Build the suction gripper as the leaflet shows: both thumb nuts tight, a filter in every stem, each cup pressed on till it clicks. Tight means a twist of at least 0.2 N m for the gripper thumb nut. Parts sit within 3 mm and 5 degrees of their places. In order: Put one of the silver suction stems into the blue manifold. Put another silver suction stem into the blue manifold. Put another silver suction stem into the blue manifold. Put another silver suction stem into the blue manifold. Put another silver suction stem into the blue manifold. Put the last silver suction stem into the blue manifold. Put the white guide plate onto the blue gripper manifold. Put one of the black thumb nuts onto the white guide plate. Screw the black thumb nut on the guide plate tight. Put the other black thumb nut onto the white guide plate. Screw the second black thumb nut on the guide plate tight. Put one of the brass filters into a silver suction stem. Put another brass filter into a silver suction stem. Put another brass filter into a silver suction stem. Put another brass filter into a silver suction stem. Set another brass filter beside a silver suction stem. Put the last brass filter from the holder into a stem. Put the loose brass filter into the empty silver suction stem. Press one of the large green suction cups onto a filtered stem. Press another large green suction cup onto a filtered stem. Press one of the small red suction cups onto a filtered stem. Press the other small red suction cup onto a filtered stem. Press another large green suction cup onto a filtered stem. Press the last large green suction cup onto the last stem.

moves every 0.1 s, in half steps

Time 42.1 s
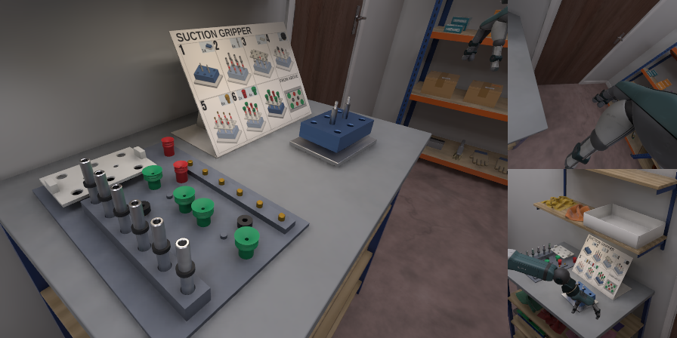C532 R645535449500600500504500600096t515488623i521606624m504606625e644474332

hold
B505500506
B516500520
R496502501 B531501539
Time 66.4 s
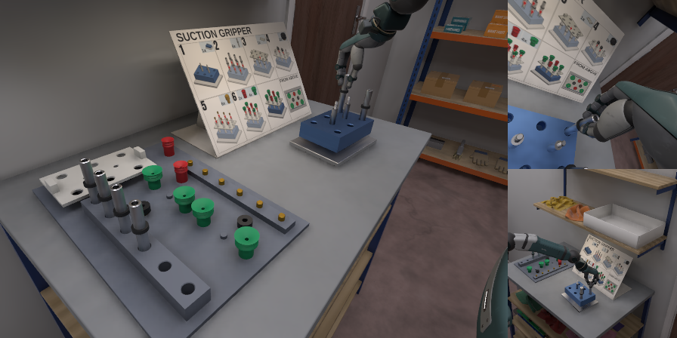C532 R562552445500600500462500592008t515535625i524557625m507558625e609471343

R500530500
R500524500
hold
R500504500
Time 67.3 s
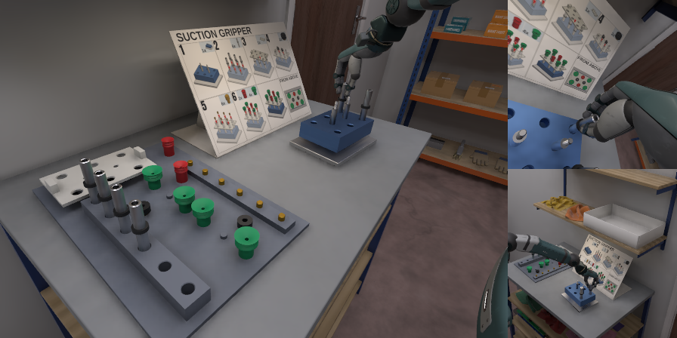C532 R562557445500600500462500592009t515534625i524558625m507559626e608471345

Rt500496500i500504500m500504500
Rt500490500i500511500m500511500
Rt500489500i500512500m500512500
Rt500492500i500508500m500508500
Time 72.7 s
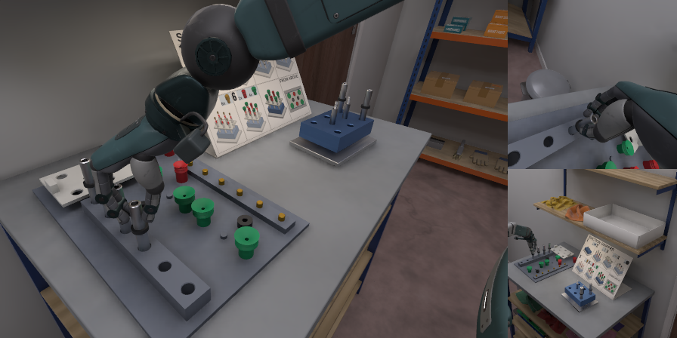C532 R466565323500600500400500508012t515534625i524561626m507559626e576477318

Rt500501500i500494500m500499500
R500500500t500504498i499499499m500498498
Rt501509497i499498499m499497498
Rt501511496
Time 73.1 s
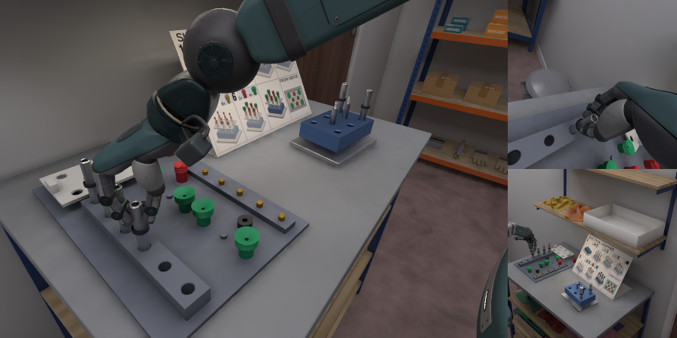C532 R466566323500600500400500508009t515535625i524560626m507558625e576477318

R500500500t501509498i499497499
R500498500
R500492500t500507498i499495498m500496498
R500484500
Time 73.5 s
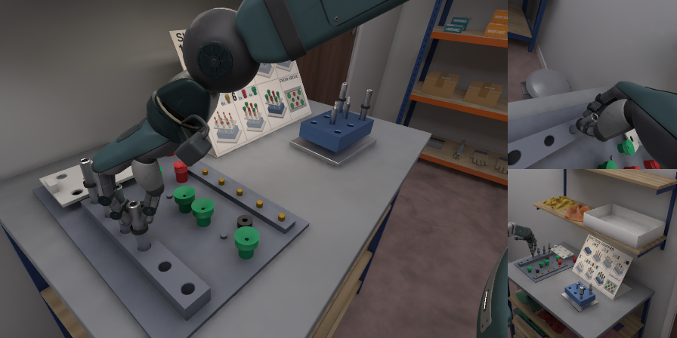C532 R466566323500600500400500508008t516536625i524560626m506558626e576477318

R500470500
R501462502
R504462505
R511468511
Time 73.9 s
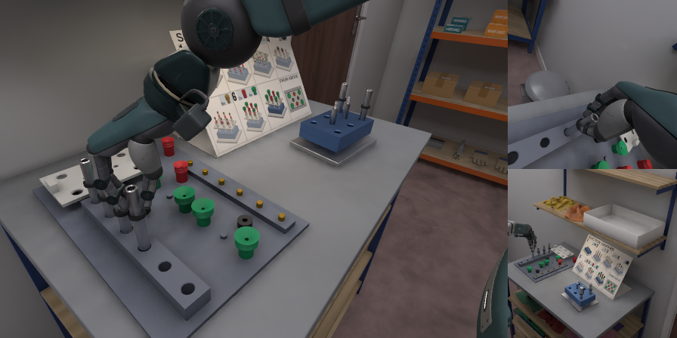C532 R467559323500600500400500508008t515536625i524560625m506558625e578476318

R526474526500504500500
R543480542500508500500
R558484561500512500500
R570488572500516500500
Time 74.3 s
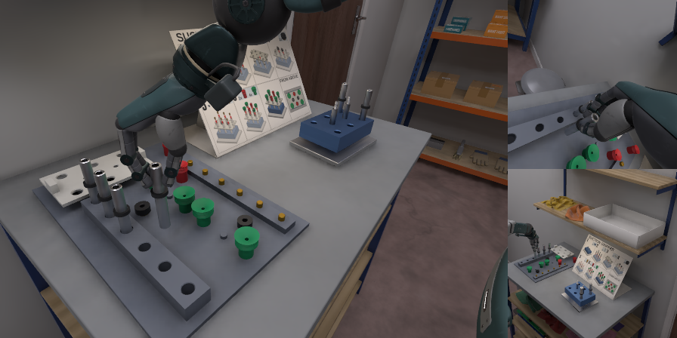C532 R473555329500600500401500512008t515536625i524560625m506558625e586472319

R574490579500518500500t500509498
R576490580499520498500t500510497m500496499
R577490582499520498500t501511496i499495498m500495498
R577492584501520498500
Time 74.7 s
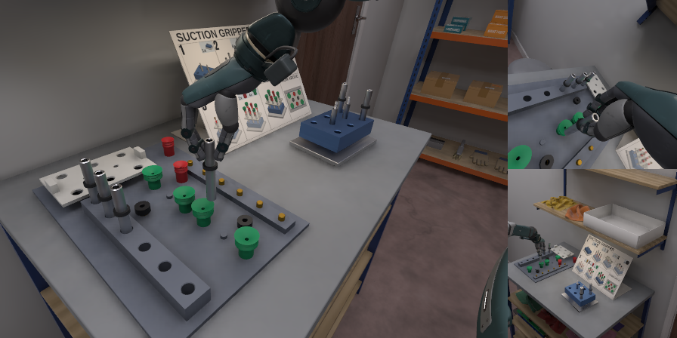C532 R490552346500600500404500527008t515536624i524560625m506558625e598468321

R580492586502522499500t501510497i499494498
R580494586500522500500
R580494586499524498500
R578494586499524498500
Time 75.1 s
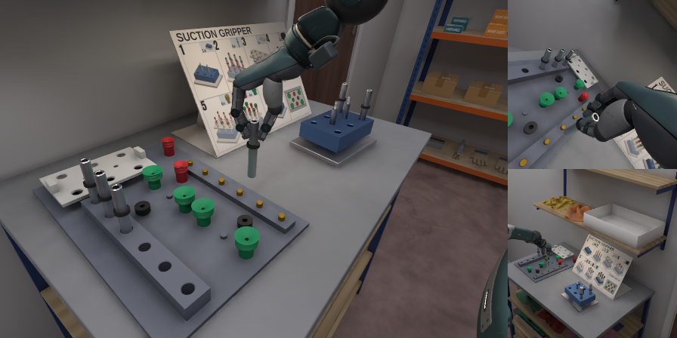C532 R506551363499600500409500542008t515536624i524560625m506558625e608466320

R580494586501524498500
R580494588502526499500
R580494588500526500500
R580494588499528498500
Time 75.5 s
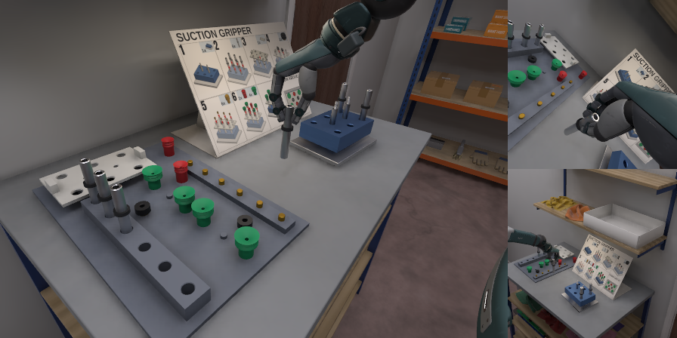C532 R521550379499600500418500558008t515536624i524560625m506558625e615465318

R582494587501528498500
R582494587502528499500
R582494587502528499500
R582494587501528498500
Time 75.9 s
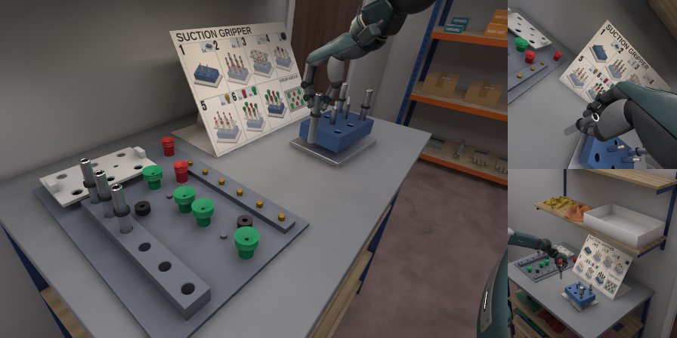C532 R537549395499600500431500573008t515536624i524560625m506558625e617465318

R582492587501526498500
R582492587501526498500
R579492584502526499500
R575496575500524500500
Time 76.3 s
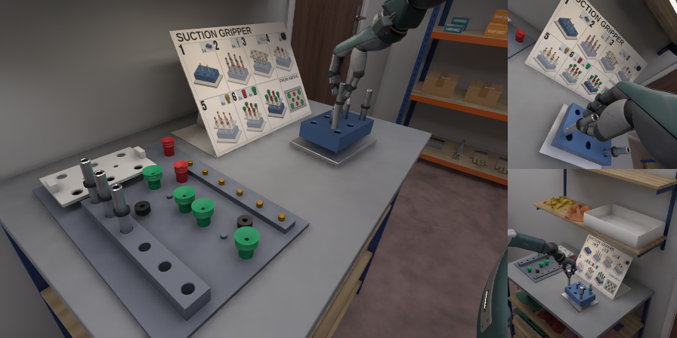C532 R552547412500600500446500584008t515536624i524560625m506558625e617465320

R563496561499518498500
R549498549501514498500
R535500536502510499500
R525500524502506499500t501508497m500496498
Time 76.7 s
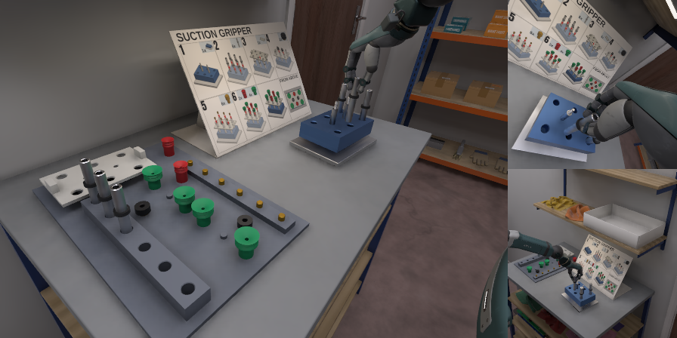C532 R562547421500600500455500589008t515536624i524560625m506558625e616465323

R514500513t500507498i499496499m500497499
hold
hold
hold
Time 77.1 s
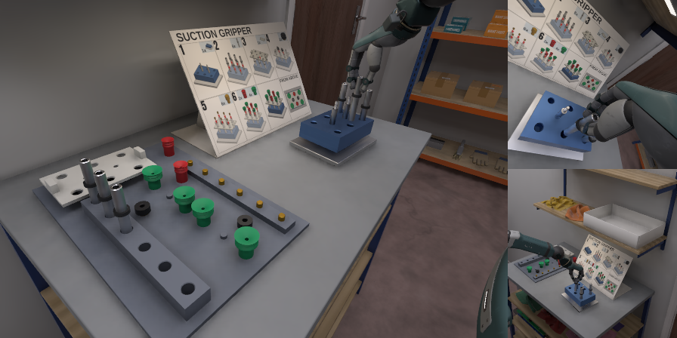C532 R564547423500600500456500590008t515536624i524560625m506558626e616465324

R502508499500502500500
R504516499
R502522499
R501524502
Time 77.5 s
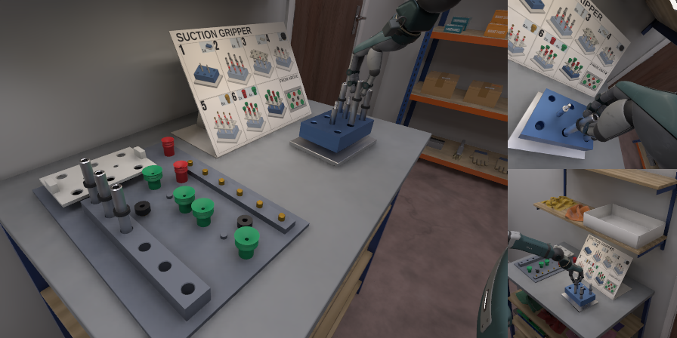C532 R564550423500600500457500590008t515536624i524560625m506558626e616465324

R500530500
R500532500
R500528500
R500522500
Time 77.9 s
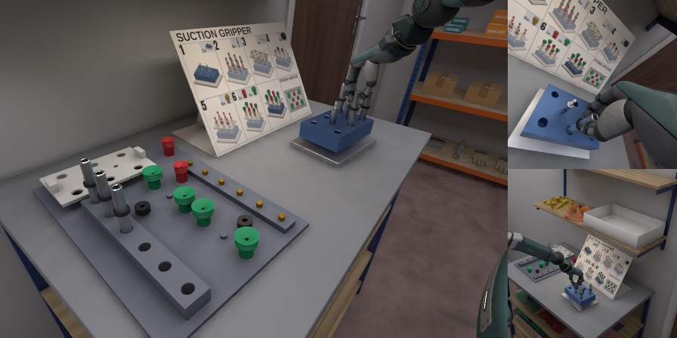C532 R564556423500600500457500590008t515536624i524560625m506558626e615466327

hold
R500504500
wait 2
Rt501505499m500497499
Rt500502500i500499500m500499500
R500500500t500499500i500501500m500501500
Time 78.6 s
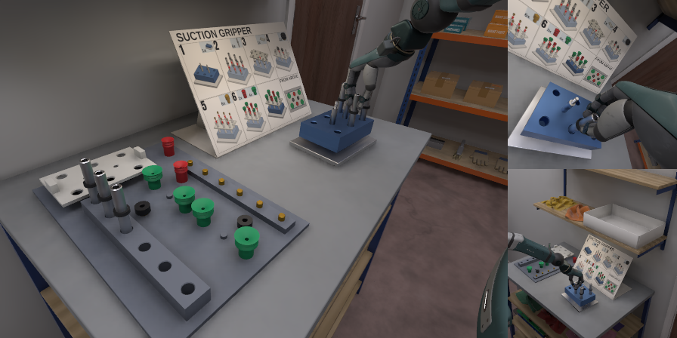C532 R564557423500600500457500590009t515535625i524560625m506558626e614466327

Rt500497500i500504500m500504500
Rt500495500i500505500m500506500
Rt500487499i500512499m500513499
Rt500490500i500508500m500510500
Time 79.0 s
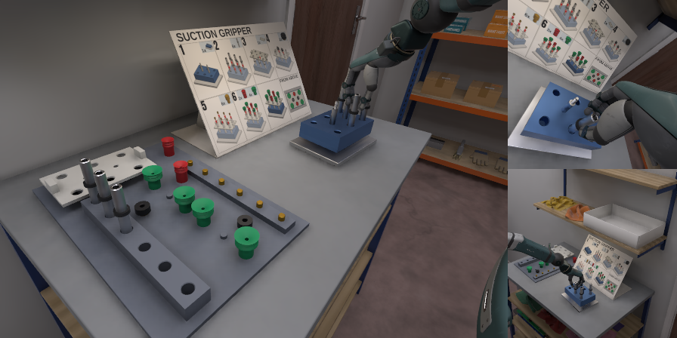C532 R564558423500600500457500590026t515527625i524568625m506567625e614466327

Rm500506500
Rt500498500
hold
R500498500
R500494500
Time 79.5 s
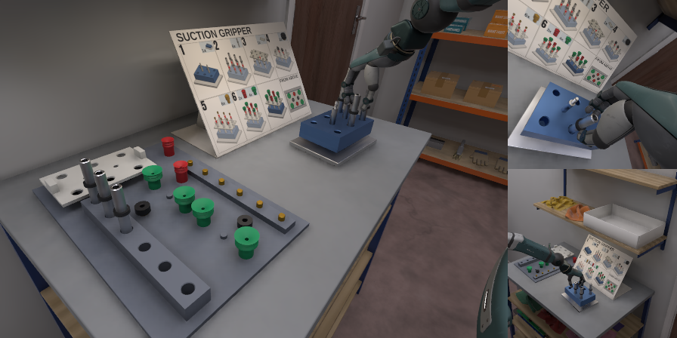C532 R564557423500600500457500590033t515523624i524571625m506571625e614466327

R500488500
R500478500
R500470500
R498464499
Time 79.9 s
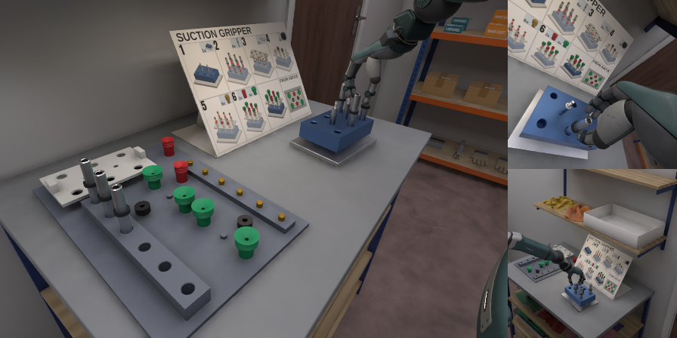C532 R564552423500600500457500590033t515523624i524571625m506571625e615466325

R495464495500498500500
R479474483500494500500
R462488469500488500500
R443496452500482500500
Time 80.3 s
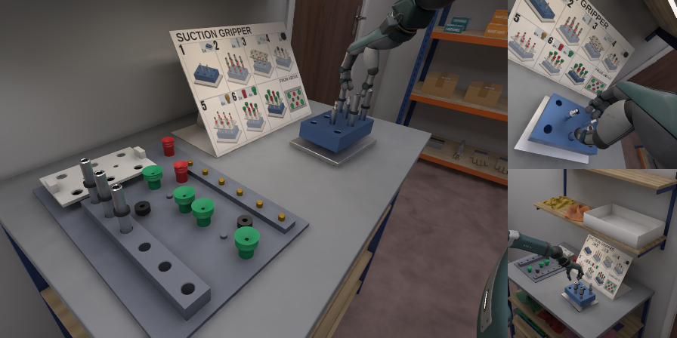C532 R559548419500600500452500587033t515523624i524571625m506571625e616465323

R429500439500478500500
R417504432498476501500
R411508427498474501500
R409510426498474501500
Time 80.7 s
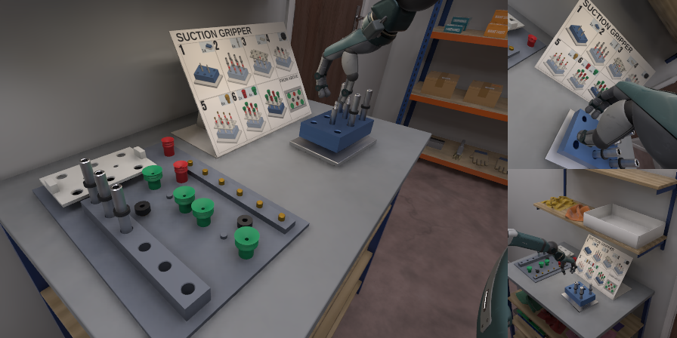C532 R543549405501600500437500578033t515523624i524571625m506571625e616465321

R410508423500472500500
R408508422501472502500
R407506420499474502500
R407506420499474502500
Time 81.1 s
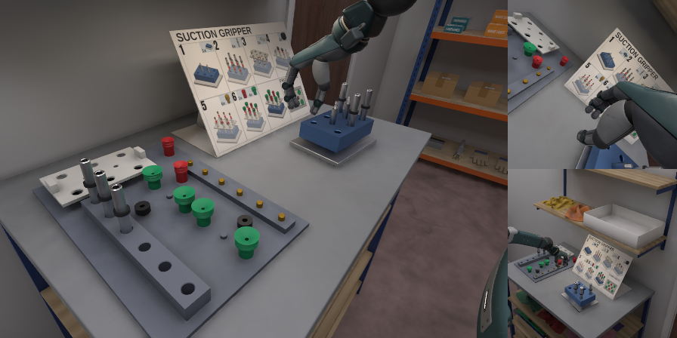C532 R527550392500600501425500566033t515523624i524571625m506571625e613465321

R409506419498474501500
R409508419498474501500
R409506419498476501500
R409508419499476502500
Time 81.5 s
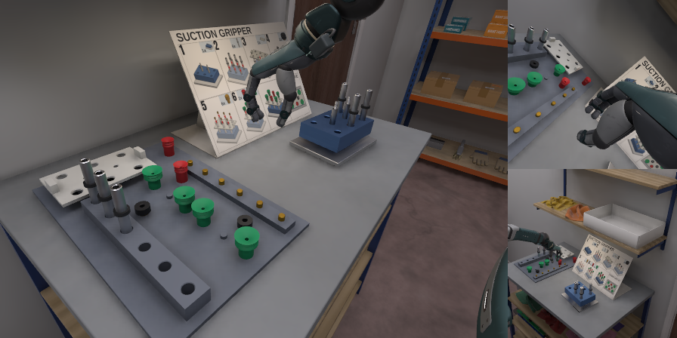C532 R510551377501600500414501551033t515523624i524571625m506571625e606466323

R411508419501476502500
R411508419501478502500
R411506419499478502500
R411506419498480501500
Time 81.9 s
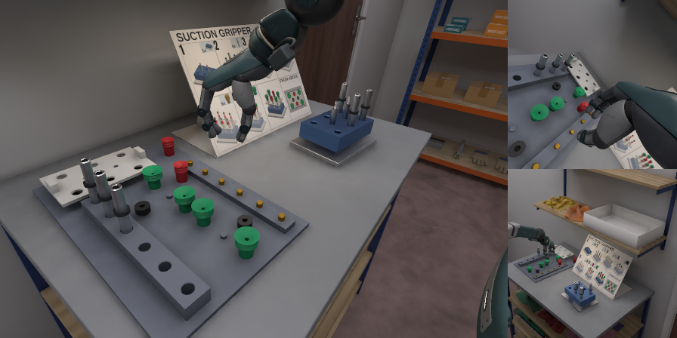C532 R490553360500600500406500535033t515523624i524571625m506571625e597469324

R412506421498480501500
R412508421501480502500
R412508421501482502500
R414506422499484502500
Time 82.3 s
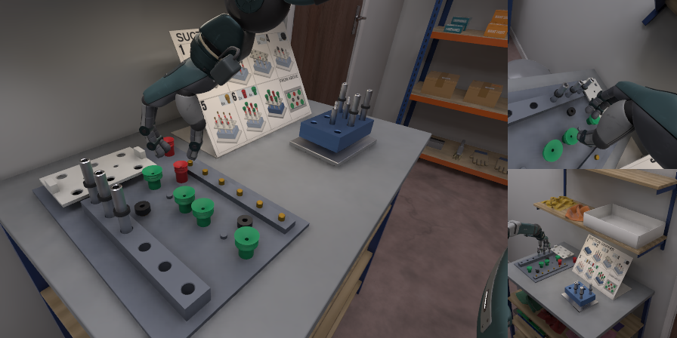C532 R472554345501600500402500522033t515523624i524571625m506571625e584473323

R419506425499486502500
R430508436501486502500
R444508449500490500500
R461508463500494500500
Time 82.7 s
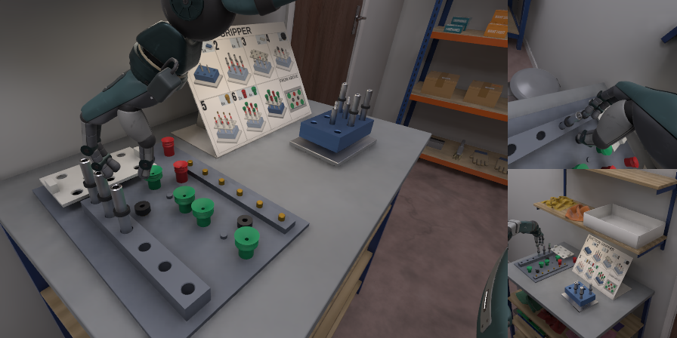C532 R459556333501600500401501514033t515523624i524571625m506571625e573479321

R475508476499496502500
R488506487
hold
hold
R502500499500500500500
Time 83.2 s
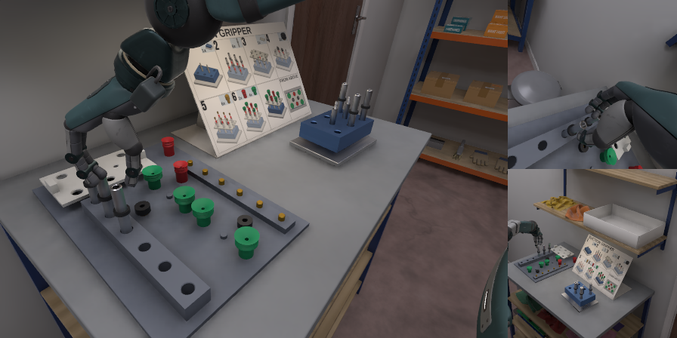C532 R456557331500600500401500512033t515523624i524571625m506571625e570481321

Rt500506500i499495500m500495500
R500510500
R500524500i500495500m500495500
R500536500t500505500i500495500m500495500
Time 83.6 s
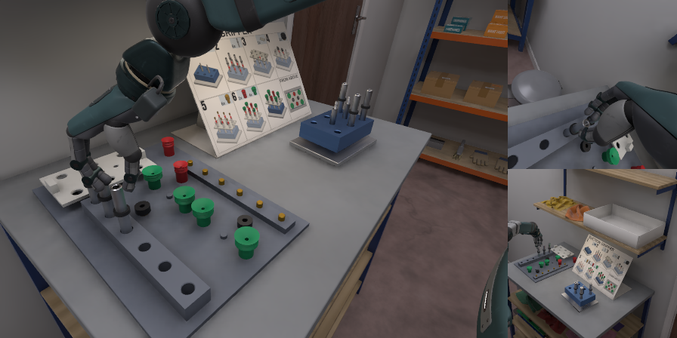C532 R457560331500600500401500512022t515529624i524566625m506566625e570481321

R502538499t500504500i500495500m500495500
R502532501t500504500i500495500m500495500
R501522502t500504500i500495500m500494500
Rt500504500i500495500m500494500
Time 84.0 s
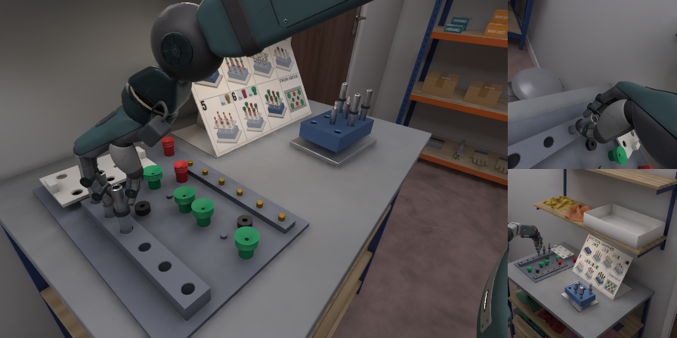C532 R457566331500600500401500512011t515533625i524560626m506559626e568483321

R500504500t500505500i500494500m500494500
Rt500502499i500499499m500499499
Rt501506498i499498499m500498498
Rt501511496i499497498m500497497
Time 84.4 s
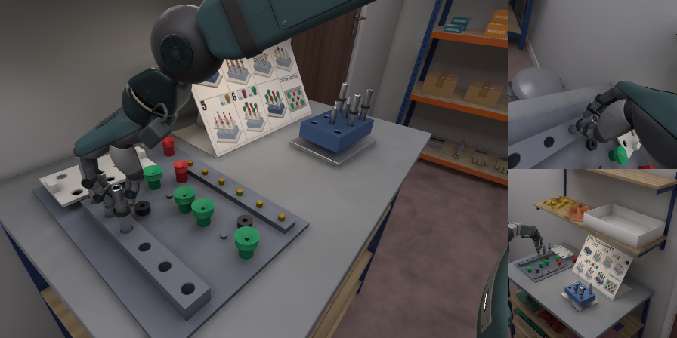C532 R457566331500600500401500512009t515534624i524558625m507558625e568483321

Ri499495499m499495498
R500498500t501510497i499495498
R500492500i499494498
R500482500m500495498
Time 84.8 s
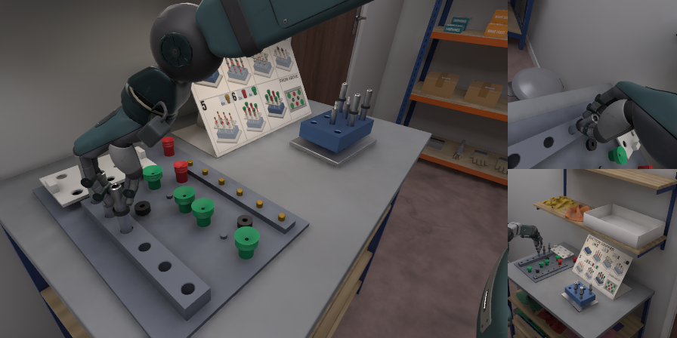C532 R457565331500600500401500512008t515535624i524558625m506557625e568483321

R500470500t500506498i499496499m500497499
R502462501
R505460505
R512466513500502500500
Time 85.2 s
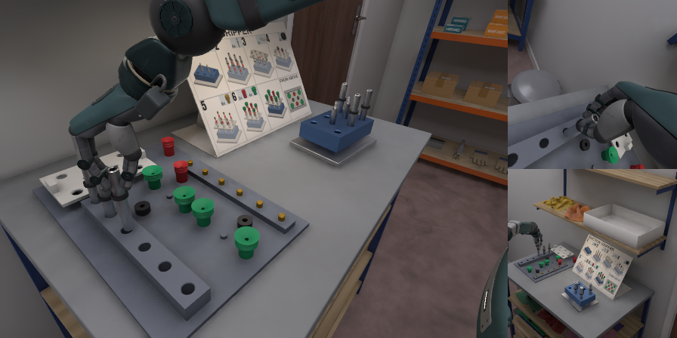C532 R457558331500600500401500513008t515535624i524558625m506557625e570481321

R525474528500506500500
R540482545500510500500
R557484563500512500500
R568486574500514500500
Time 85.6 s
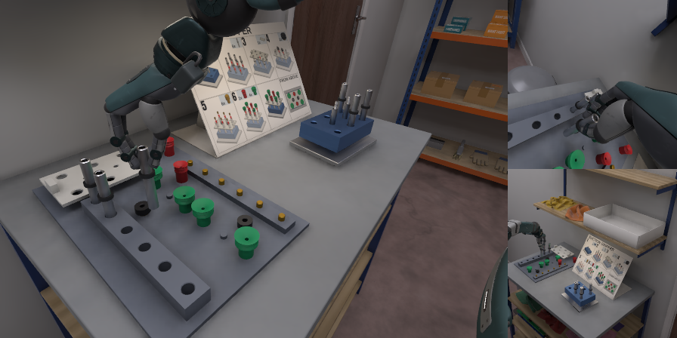C532 R467554341500600500402500520008t515535624i524558626m506557625e577477322

R573488582500518500500
R573490583499518498500t500508498m500496498
R574492585499520498500t501509498i499495498
R576492587499520498500t501510497m500495498
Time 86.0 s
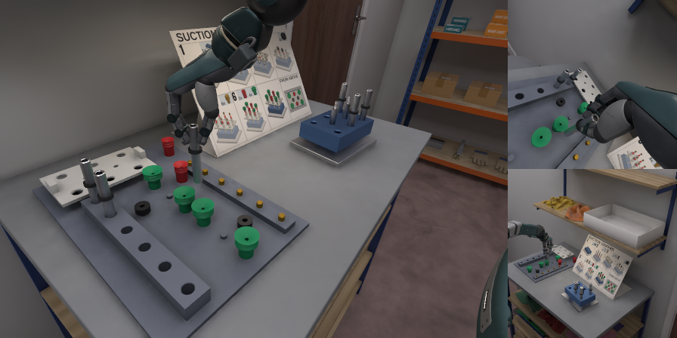C532 R480552356500600500405500531008t515535624i524558625m506557625e588472325

R577492589500520500500
R577492589502520499500
R577494589501522498500
R577494589499522498500
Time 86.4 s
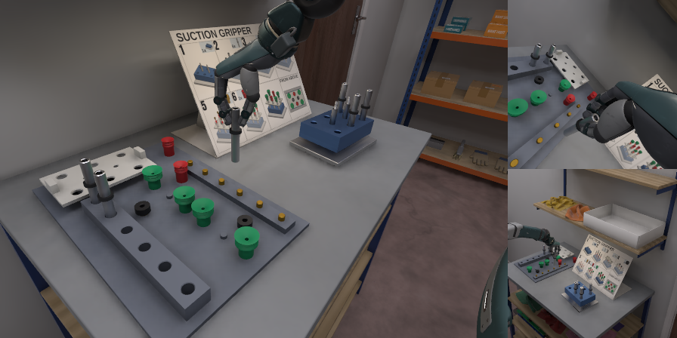C532 R497551375500600500412500547008t515535624i524558625m506557625e597469326

R577494589499522498500
R577494589500524500500
R578494588500524500500
R578494588502524499500
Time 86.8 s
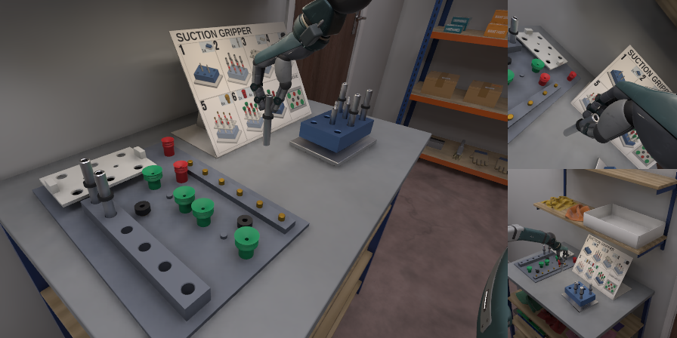C532 R512550392499600500421500561008t515535624i524558625m506557625e603467327

R578494588501524498500
R578494588499524498500
R579492590501524498500
R579492590502524499500
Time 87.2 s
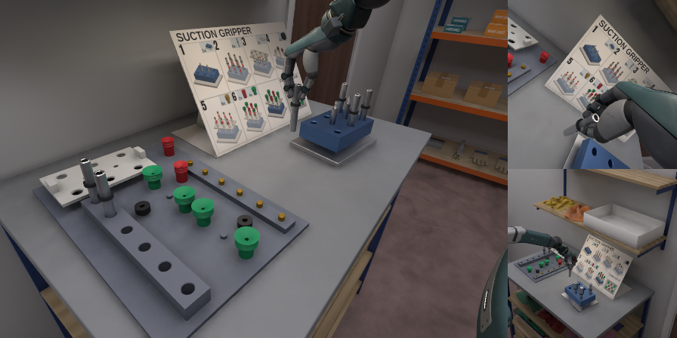C532 R527549409500600500432500574008t515535624i524558625m506557625e606467329

R578492588502524499500
R578494588500524500500
R576494585500522500500
R571494578501520498500
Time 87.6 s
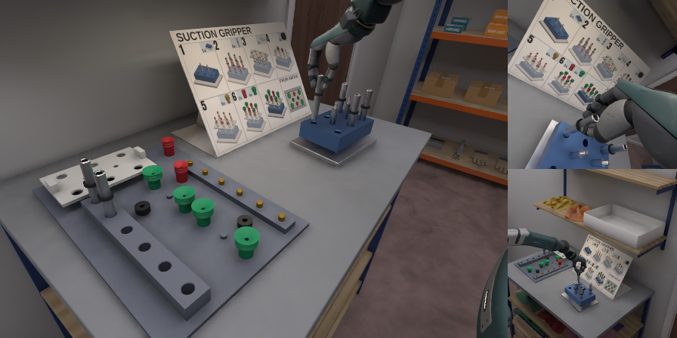C532 R542547425500600499445500584008t515535624i524558625m506557625e608468333

R559496564502516499500
R547498549502512499500
R532500535500508500500
R521500523500506500500
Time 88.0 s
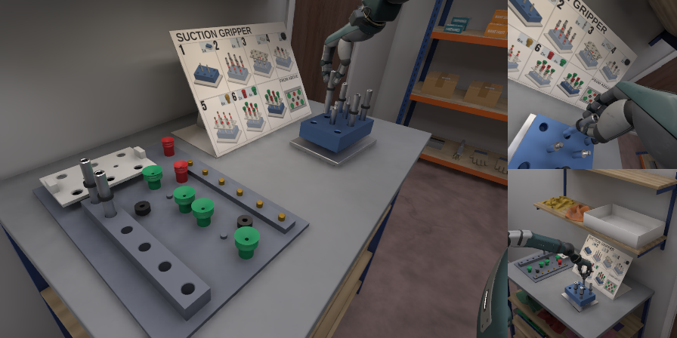C532 R550547434500600500452500588008t515535624i524558625m506557625e608468336

R512500513
hold
hold
hold
R502508501
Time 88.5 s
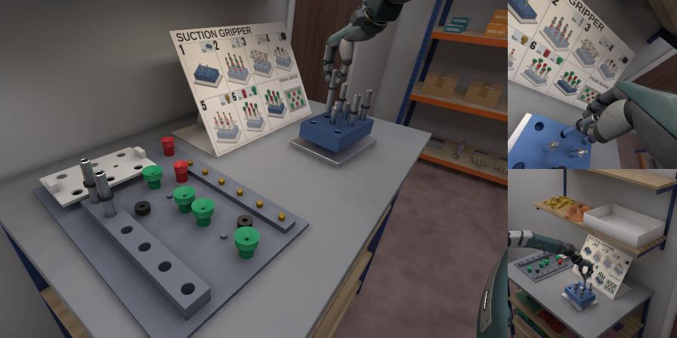C532 R551547435500600500453500588008t515535624i524558625m506557625e608469337

R501516502
R501522502
R500524500
R500528500
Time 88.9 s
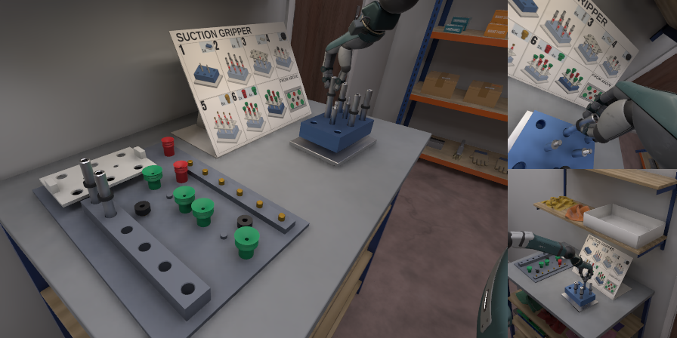C532 R551552435500600500453500588008t515535624i524558625m506557625e608469338

R500532500
R500530500
R502522499
R500512500
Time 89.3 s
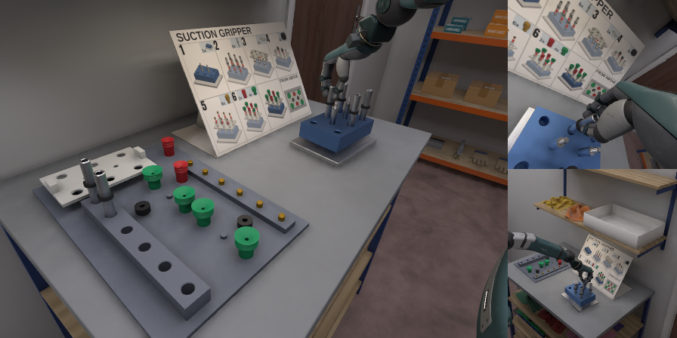C532 R551557435500600500453500588008t515535624i524558625m506557625e607470340

R500504500t500509498i498494498
hold
hold
Rt500505498i500497499m500498499
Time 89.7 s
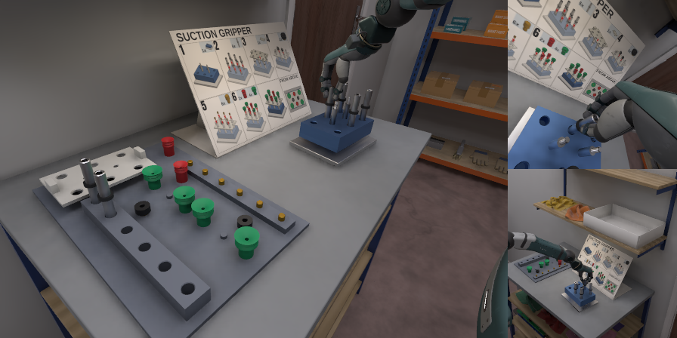C532 R551557435500600500453500588008t515535624i523558625m506557625e607470340

Rt500500499i501500500m500499500
Rt500498500i500502500m500502500
Rt500496500i500505500m500504500
Rt500490500i501511500m500513500
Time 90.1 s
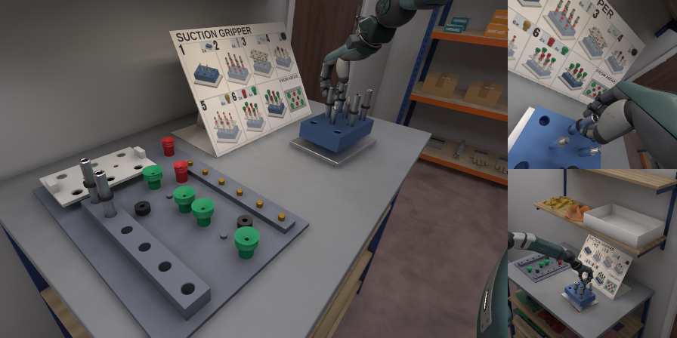C532 R551557435500600500453500588012t515532624i524560625m506559625e607470340

R500498500t500489500i500512500m500513500
Rt500493500i500507500m500509500
hold
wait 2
R500498500
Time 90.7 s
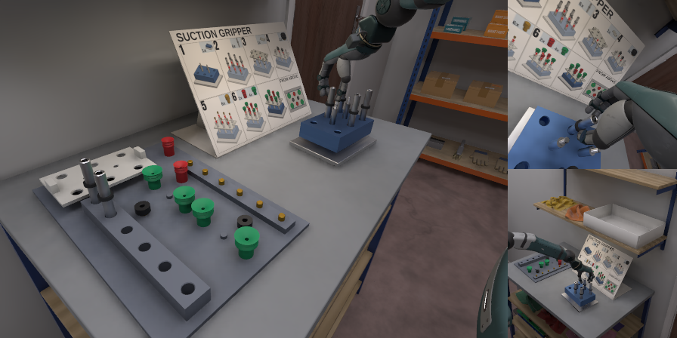C532 R551557435500600500453500588033t515523624i524570625m506571626e607470340

R500494500
R500484500
R500472500
R500464500
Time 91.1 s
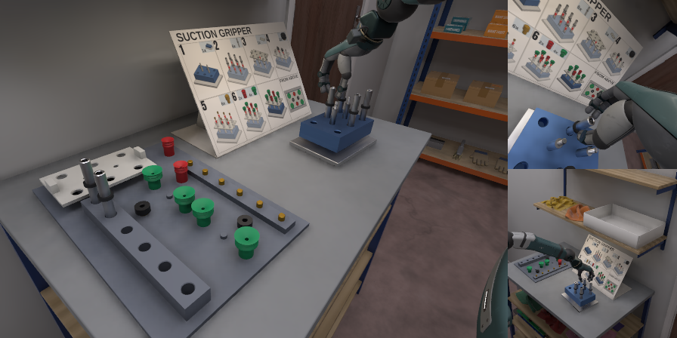C532 R551554435500600500453500588033t515523624i524570625m506571626e607469339

R498462499
R489470489500496500500
R472482475500492500500
R455494457500486500500m500499500
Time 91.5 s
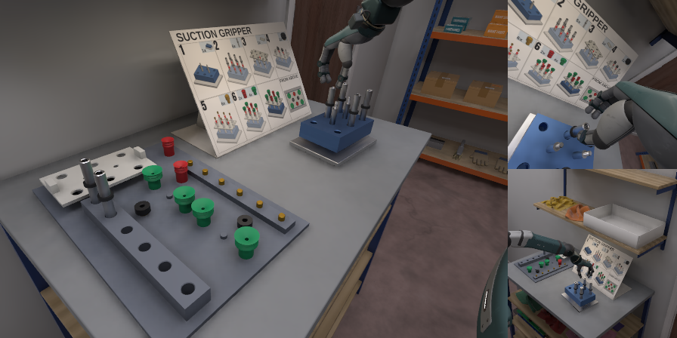C532 R549548433500600500451500587033t515523624i524570625m506571626e608469337

R438500442500482500500
R425504432500480500500
R416508424498478501500
R413510420498476501500
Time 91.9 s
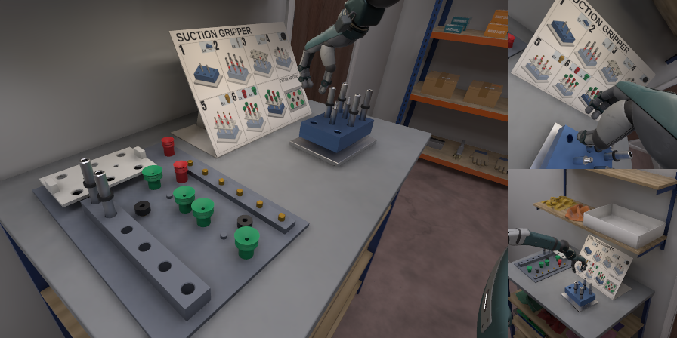C532 R537549422500600500441500581032t515523624i524570625m506570626e606468333

R413508420500476500500
R413508420500476500500
R413508420500476500500
R413506418498476501500
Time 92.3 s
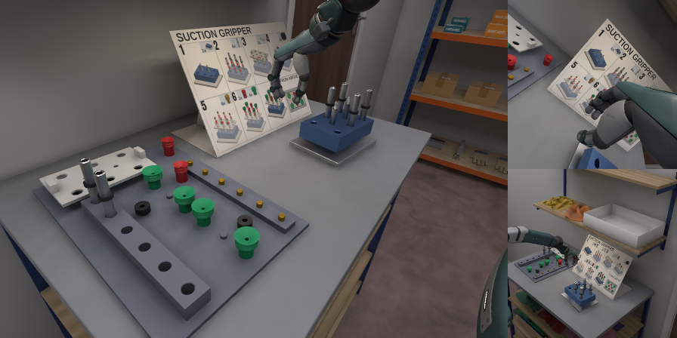C532 R518551405501600500426500567032t515523624i524570625m506570626e603468331

R410504417499478502500
R413504418499478502500
R413506418500478500500
R413506418500478500500
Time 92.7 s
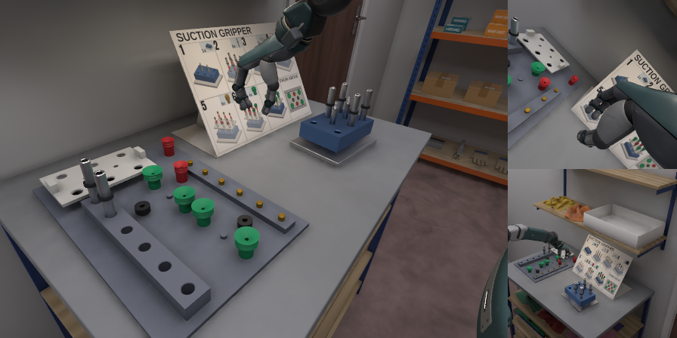C532 R501551389501600500416500555032t515523624i524570625m506570626e596470330

R413506418501478502500
R415506418501480502500
R415508418498480501500
R413508418498480501500
